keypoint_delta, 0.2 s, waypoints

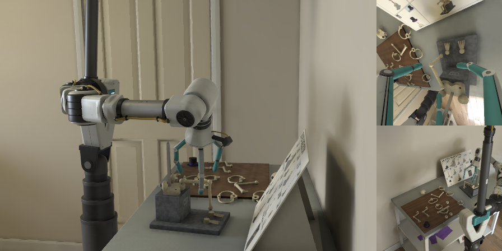R 24 344 1201, -2 87 50, -84 26 -47, 106, tips 0 -59 200, 51 30 200, -53 30 200. Camera 485, 0 16 99, 100 3 0

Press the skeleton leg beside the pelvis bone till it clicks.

R505486527493515483509504480t500503500i496498500m504498500
